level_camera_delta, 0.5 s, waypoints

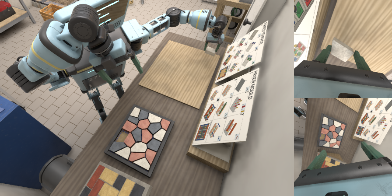R -85 431 388, 37 93 -1, 93 -36 10, 110. L 464 815 981, 1 100 0, -97 1 22, 71. Base. Camera 927, -1 83 56, 100 1 0

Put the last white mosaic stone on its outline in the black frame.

R500500500 L362497349499538500490 B500500500
